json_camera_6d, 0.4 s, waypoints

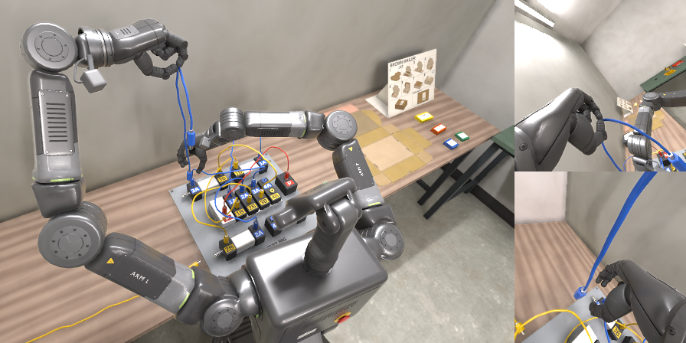R -209 -16 974, -22 78 58, -87 -42 24, 39, tips 15 21 124, 23 74 125, 6 75 125, -9 41 66, -21 39 59. L -155 -210 615, 45 22 86, -67 73 16, 0, tips 17 -38 107, 19 -52 108, 7 -45 63, -10 -43 56, -22 -42 51. Base. Camera 1863, 10 -64 -76
{"right": {"position": [-0.209, -0.016, 0.974], "rotation": [-0.434, 0.460, -0.775, -0.875, -0.421, 0.241], "gripper": 0.039, "thumb": [0.015, 0.021, 0.124], "index": [0.023, 0.074, 0.125], "middle": [0.006, 0.075, 0.125], "ring": [-0.009, 0.041, 0.066], "little": [-0.021, 0.039, 0.059]}, "left": {"position": [-0.155, -0.210, 0.615], "rotation": [0.593, 0.649, -0.477, -0.668, 0.727, 0.160], "gripper": 0.000, "thumb": [0.017, -0.038, 0.107], "index": [0.019, -0.052, 0.108], "middle": [0.007, -0.045, 0.063], "ring": [-0.010, -0.043, 0.056], "little": [-0.022, -0.042, 0.051]}, "base": [0.000, 0.000, 0.000]}

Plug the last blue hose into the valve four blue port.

{"right": {"position": [-0.228, 0.015, 0.952], "rotation": [-0.439, 0.472, -0.764, -0.874, -0.420, 0.243], "gripper": 0.042, "thumb": [0.015, 0.018, 0.124], "index": [0.024, 0.075, 0.125], "middle": [0.007, 0.075, 0.125], "ring": [-0.009, 0.041, 0.066], "little": [-0.021, 0.039, 0.060]}, "left": {"position": [-0.154, -0.211, 0.615], "rotation": [0.593, 0.649, -0.477, -0.667, 0.727, 0.160], "gripper": 0.000, "thumb": [0.018, -0.047, 0.102], "index": [0.020, -0.044, 0.103], "middle": [0.007, -0.044, 0.063], "ring": [-0.011, -0.042, 0.056], "little": [-0.021, -0.041, 0.052]}, "base": [0.000, 0.000, 0.000]}
